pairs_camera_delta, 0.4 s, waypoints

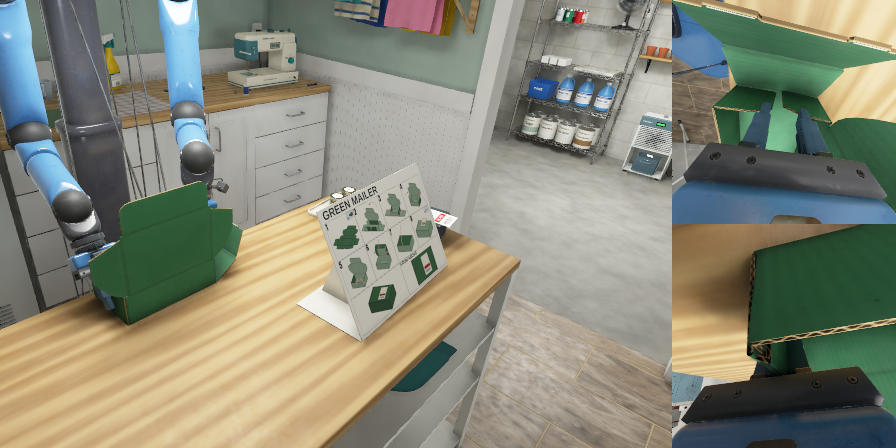R -486 171 1028, 35 93 10, 65 -32 69, 13. L -344 52 1167, -10 92 37, 77 31 -56, 37. Base. Camera 711, 8 -87 -48

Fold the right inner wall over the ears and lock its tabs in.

R: position x=-2 y=+27 z=+13 rotation rx=+0.3 ry=-0.3 rz=+0.6 grip=-4 | L: position x=-1 y=+15 z=+9 rotation rx=+0.9 ry=-0.1 rz=+0.7 grip=+3 | base forward=+0 left=+0 turn_left=+0.0
